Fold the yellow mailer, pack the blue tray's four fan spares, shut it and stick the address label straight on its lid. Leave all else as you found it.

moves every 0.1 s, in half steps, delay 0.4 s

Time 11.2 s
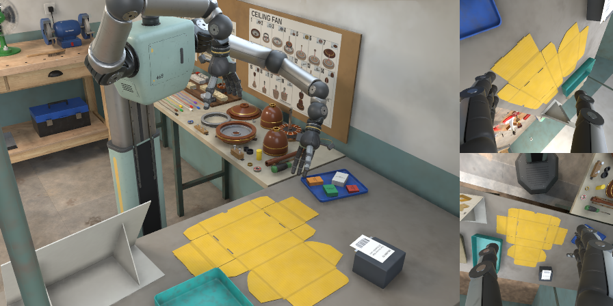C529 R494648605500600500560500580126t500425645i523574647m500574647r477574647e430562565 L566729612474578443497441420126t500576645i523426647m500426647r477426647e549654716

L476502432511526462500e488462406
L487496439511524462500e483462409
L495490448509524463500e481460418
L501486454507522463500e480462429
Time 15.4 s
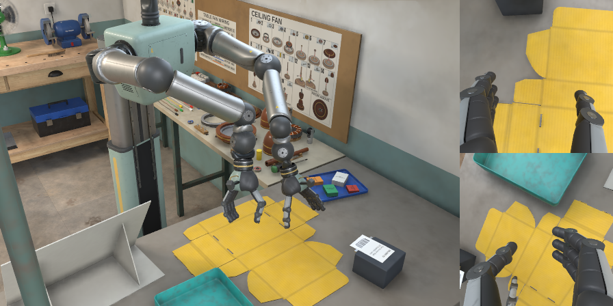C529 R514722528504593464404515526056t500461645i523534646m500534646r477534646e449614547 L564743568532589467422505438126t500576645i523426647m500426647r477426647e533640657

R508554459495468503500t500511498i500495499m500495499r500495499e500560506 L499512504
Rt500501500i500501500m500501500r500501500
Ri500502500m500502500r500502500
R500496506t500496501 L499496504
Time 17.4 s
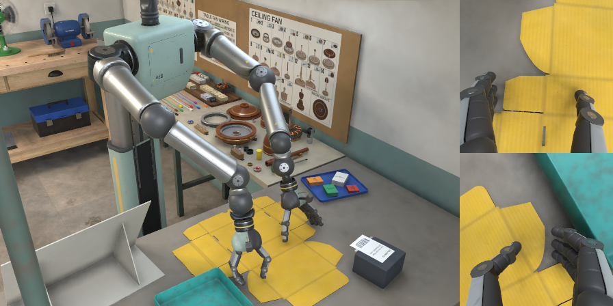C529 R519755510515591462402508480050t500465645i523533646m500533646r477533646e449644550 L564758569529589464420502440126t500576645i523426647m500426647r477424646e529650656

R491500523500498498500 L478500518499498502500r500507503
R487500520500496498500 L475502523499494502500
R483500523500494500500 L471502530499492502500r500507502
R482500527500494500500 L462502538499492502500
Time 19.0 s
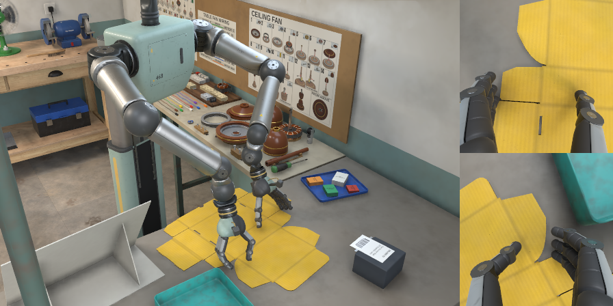C529 R508755529522591464407508465050t500465645i523533646m500533646r477533646e438638542 L539758592534589469431502428126t500576645i523426647m500426647r477427647e540648670

L497502505r500503502
R500490500 L497498503
R500476502 L499494502
R494450518501506498500r500499500 L500490502r500503501
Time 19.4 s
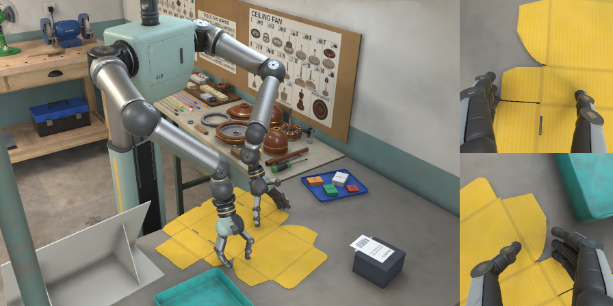C529 R507755529522591464407508464050t500465645i523533646m500533646r477533647e438638541 L538758592534589470431502428126t500576645i523426647m500426647r477427646e540648670

R480430544504512493500 L498484500498498500500
R458446571507524488500r500498499 L490470501500498502500r500499499
R438476590513536484500 L481458499503500505500r500497499
R428492599514542482500 L477454498505500505500
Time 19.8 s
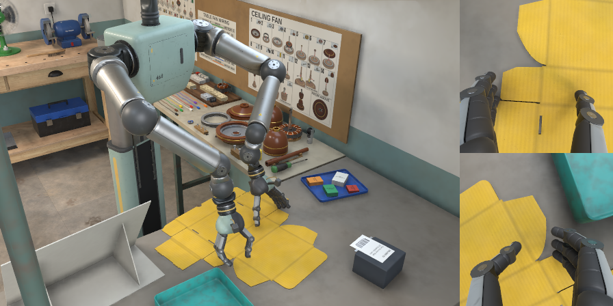C529 R507750531522591465406509466050t500465645i523533646m500533646r477535647e436634540 L539757592533589469431501427126t500576645i523426647m500426647r477428648e540648671

R430494598514542482500 L473458499506500507500r500498499
R433492600514542482500 L463468493512500514500
R431492600516542481500 L454480489517498518500
R432498598516542481500 L448488489519498520500
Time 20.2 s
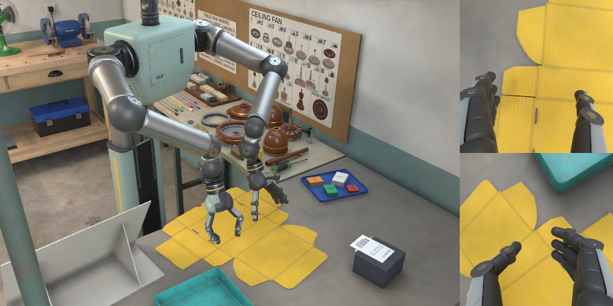C529 R495743549524591467403522491050t500465645i523533646m500533646r477533646e428634536 L535749592531591471432500427126t500576645i523426647m500426647r477427647e541644670

R432504598514542482500e530538519 L446490489521500519500
R435508601514540484500e562526532 L448500491519500520500
R438512596513538484500e579530542 L452512491517500518500
R447512584511534487500e577538553 L459514494514500515500
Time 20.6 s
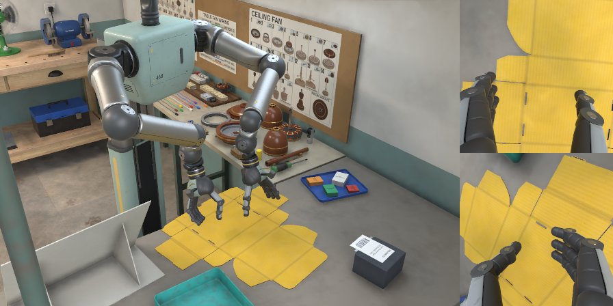C529 R480742570527591469409535524050t500465645i523533646m500533646r477533646e425640536 L525745589520596482432500426126t500576645i523426647m500426647r477426647e538642663

R456510569510528489500e592516563 L468512496511500512500
R460508562508526490500e626484590 L470510495509500510500
R471506547506520492500e610474592 L477508498506500509500
R484502525e555482552 L488502501
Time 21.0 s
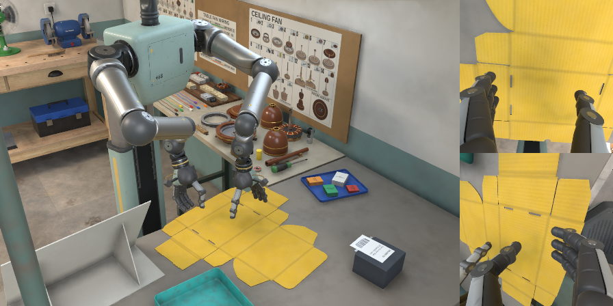C529 R467744588529591471422540548050t500465645i523533646m500533646r477533646e436645542 L516746587508599493432500426126t500576645i523426647m500426647r477426647e532643656

R494498508500504500500
hold
hold
hold
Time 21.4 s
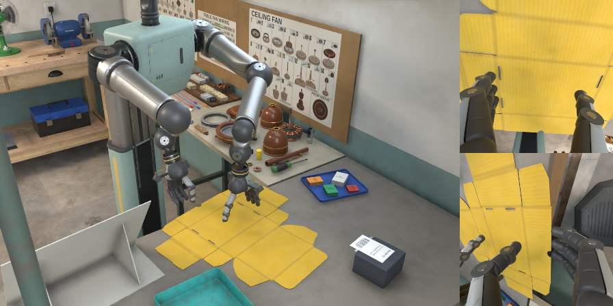C529 R460746599531591471434543562050t500465645i523533646m500533646r477533646e461645562 L510748586500600500432500426126t500576645i523426647m500426647r477426647e526646650

hold
hold
R497498505
R497498505e505492503 L500500502
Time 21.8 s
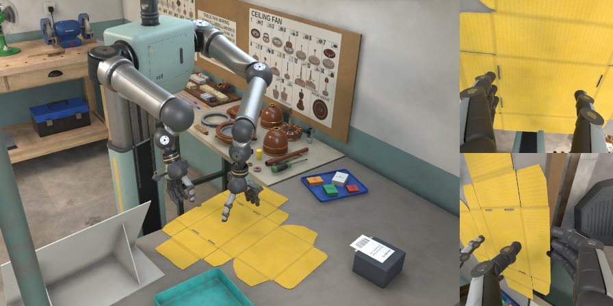C529 R460746599531591471435542563050t500465645i523533646m500533646r477533646e461645562 L510748586500600500432500426126t500576645i523426647m500426647r477426647e526645651

R497498505e505492503
Re500496498
hold
hold
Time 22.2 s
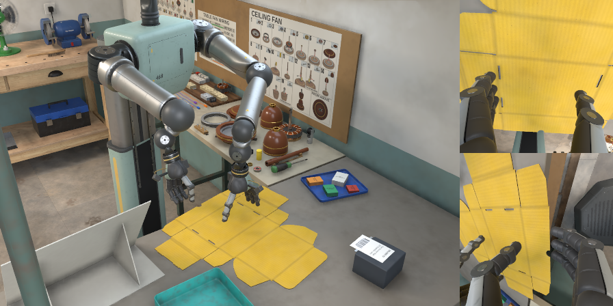C529 R460746599531591471435542563050t500465645i523533646m500533646r477533646e462644563 L510748586501600499432500426126t500576645i523426647m500426647r477426647e526645651

R499516502e500500498 L503516503
R499540504500502500500e493514498 L508544506500502500500
R502552501 L506552507
R505552497e464530472 L503544503
R507542494e461524467 L499532502
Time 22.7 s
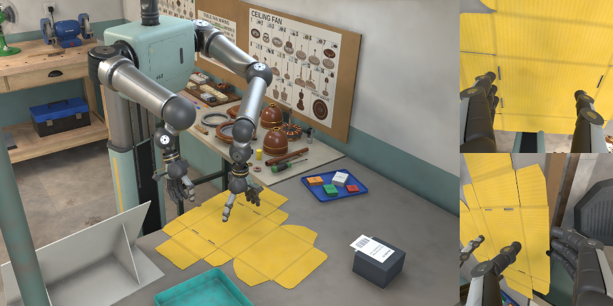C529 R460745599531591471435542563050t500465645i523533646m500533646r477533646e463644564 L510749586501600499432500426126t500576645i523426647m500426647r477426647e526646651

R508526492e465512468 L498522500
R507510494e478500477 L499514502
Re489496488 Lm500502501
Li500502501r500502501
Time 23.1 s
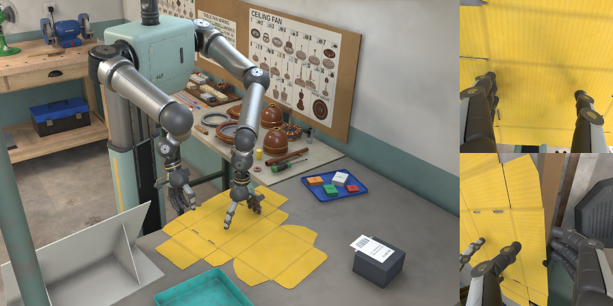C529 R461757599530591470435542563050t500465645i523533646m500533646r477533646e457651560 L512760587500600500432500427126t500576645i523426646m500426646r477426646e523651650

Li500503501m500503501
hold
hold
Li500503502m500503502r500503502
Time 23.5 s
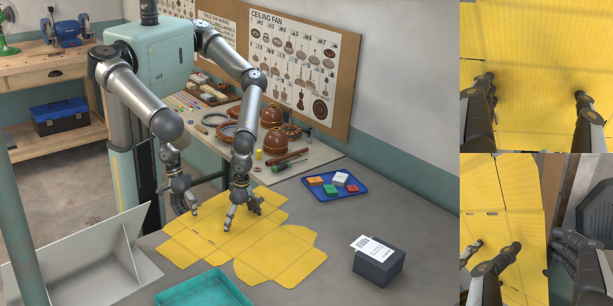C529 R462760597531591471435542563050t500465645i523533646m500533646r477533646e454651558 L511760586501600500432501427126t500576645i523424646m500424646r477425646e522652649

R500498498 Lm500504502
Li500504502
hold
Li500504501r500503501
Li500504501m500504501r500504501
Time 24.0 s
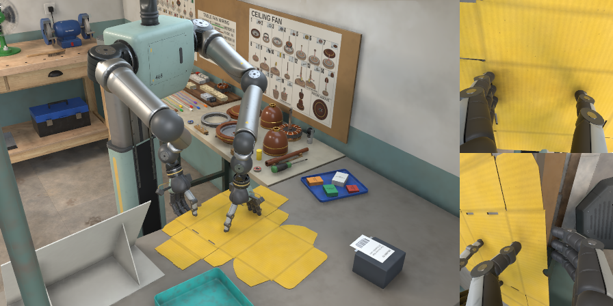C529 R462760597531591471435542563050t500465645i523533646m500533646r477533646e454651557 L511760586501600500432501427126t500576645i523425646m500425646r477425646e522652649

R503498497
R518498483e480488478 L499516502m500504501
R527496475e464488464 Lt500499501i500504502m500504502
R514486482e463494468
R502474491e474494478 Lt500498501
R500464494e477494481
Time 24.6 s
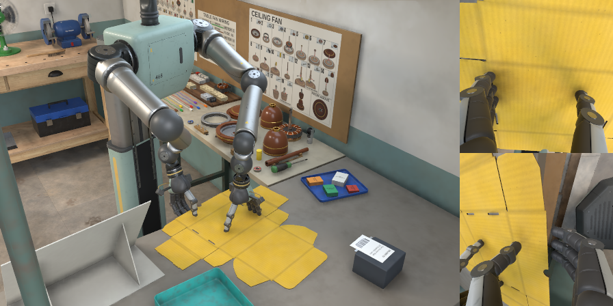C529 R463760596531591471435542563050t500465645i523533646m500533646r477533646e452650555 L512760586501600500432501427126t500577644i523426646m500426646r477426646e522652649

R501458489i500499500m500499500e482480480 Lm500505502
R503454481r500498500e484464477 L497518505t500498501r500504502
R509454471m500498500 L497518505i500505501
R518460465i500498500r500497500 Lt500497501
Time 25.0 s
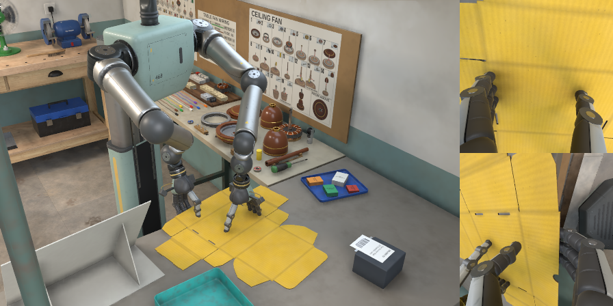C529 R466756593531591471435542563051t500465645i523534646m500534646r477534646e446649550 L512760586501600500432501427126t500576645i523425647m500425646r477426646e522652649

R527464460m500497500r500496500
R533474459i500497500m500496500e455470468
R536486462r500494499e450492474
R540498461501500504500i500497500m500495500e459496477 Lt500496502
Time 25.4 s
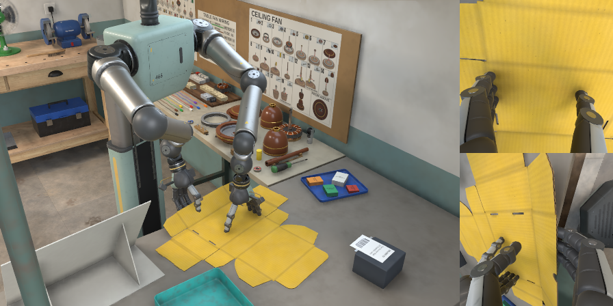C529 R467747588531591471435542563052t500465645i523535647m500535647r477536647e442641544 L512760586502600500433501426126t500577644i523426647m500426647r477426647e521652649

R542512461504500507500i500497500m500495499r500493499e473492484 Lt500495502i500503502
R540522461508500508500e477494489
R533526467508500508500e486498493
R523524478505500505500i500501500r500496500 Lt500495502r500503501
